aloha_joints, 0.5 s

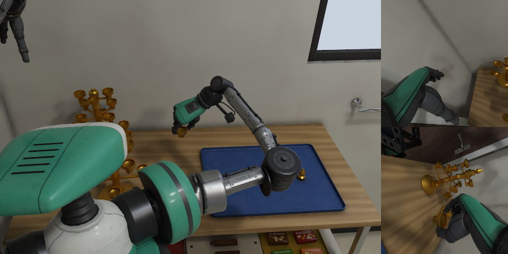R joints 102 108 -74 106 132 -80 -97, 396 -446 217, 46 -2 -89, 4 100 -1, 22, tips 15 21 124, 16 72 125, 7 45 63, -10 43 56, -22 41 51. L joints 156 -3 -81 41 83 -113 54, 478 -4 586, 11 3 -99, -95 -28 -12, 96, tips 15 12 123, 21 -106 124, 4 -106 125, -13 -107 122, -28 -104 102. Torso joints 188. Base. Camera -484 89 967, 68 -44 -58, -54 -84 1
[2.726, -0.048, -1.415, 0.717, 1.454, -1.966, 0.949, 1.00, 0.015, 0.012, 0.123, 0.021, -0.106, 0.124, 0.004, -0.106, 0.125, -0.013, -0.107, 0.122, -0.028, -0.104, 0.102, 1.774, 1.889, -1.294, 1.848, 2.296, -1.403, -1.690, 0.23, 0.015, 0.021, 0.124, 0.016, 0.072, 0.125, 0.007, 0.045, 0.063, -0.010, 0.043, 0.056, -0.022, 0.041, 0.051, 0.188, 0.000, 0.000, 0.000]

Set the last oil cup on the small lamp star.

[2.725, -0.047, -1.414, 0.717, 1.454, -1.966, 0.949, 1.00, 0.015, 0.012, 0.123, 0.021, -0.106, 0.124, 0.004, -0.106, 0.125, -0.013, -0.107, 0.122, -0.028, -0.104, 0.102, 1.780, 1.512, -1.134, 1.687, 2.094, -1.377, -1.338, 0.08, 0.017, 0.040, 0.120, 0.017, 0.052, 0.120, 0.007, 0.045, 0.063, -0.010, 0.043, 0.056, -0.021, 0.041, 0.051, 0.188, 0.000, 0.000, 0.000]
